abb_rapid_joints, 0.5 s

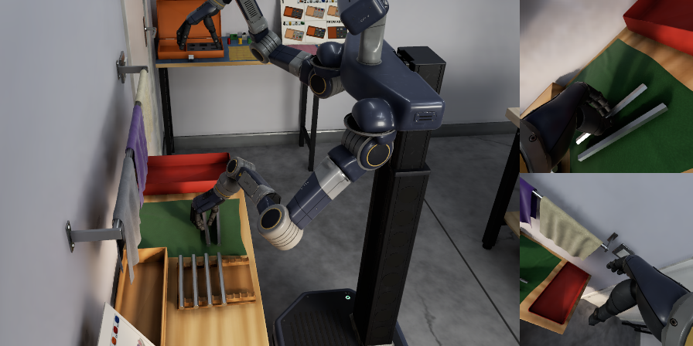R joints 53 99 -31 81 70 -115 18, 484 -342 492, 0 0 -100, 100 0 0, 96, tips 15 -12 123, 21 106 124, 4 106 125, -13 107 122, -28 104 102. L joints 15 53 -92 85 17 -74 75, 496 -26 17, 0 0 -100, -100 7 0, 8, tips 16 -35 124, 21 -59 125, 4 -57 126, -13 -54 121, -27 -54 109. Torso joints 594. Base. Camera 492 1303 1057, -11 -83 -54, -99 12 1
T_ROB_R: MoveAbsJ [53.4,98.6,-31.0,80.9,70.1,-115.5,18.0], vmax, fine, tool0;
T_ROB_R: g_MoveTo 96.0;
T_ROB_R: Set_thumb [15.0,-11.9,123.1];
T_ROB_R: Set_index [21.1,105.6,124.2];
T_ROB_R: Set_middle [3.9,106.2,125.3];
T_ROB_R: Set_ring [-12.5,106.7,121.6];
T_ROB_R: Set_little [-28.2,104.3,102.2];
T_ROB_L: MoveAbsJ [14.6,52.6,-91.5,85.5,16.7,-74.0,75.0], vmax, fine, tool0;
T_ROB_L: g_MoveTo 7.9;
T_ROB_L: Set_thumb [15.9,-35.3,124.4];
T_ROB_L: Set_index [20.6,-59.0,125.1];
T_ROB_L: Set_middle [3.6,-57.3,125.7];
T_ROB_L: Set_ring [-12.5,-54.4,121.4];
T_ROB_L: Set_little [-27.5,-54.0,109.4];
Set_torso [594.1];
Set_base [0.0,0.0,0.0];

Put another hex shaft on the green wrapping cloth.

T_ROB_L: MoveAbsJ [15.5,52.9,-92.0,85.9,17.5,-72.5,73.0], vmax, fine, tool0;
T_ROB_L: g_MoveTo 0.0;
T_ROB_L: Set_thumb [11.9,-54.2,117.4];
T_ROB_L: Set_index [20.3,-48.1,121.0];
T_ROB_L: Set_middle [4.2,-50.3,122.6];
T_ROB_L: Set_ring [-12.0,-52.7,120.2];
T_ROB_L: Set_little [-27.4,-54.0,109.4];
Set_base [-0.2,0.2,0.0];
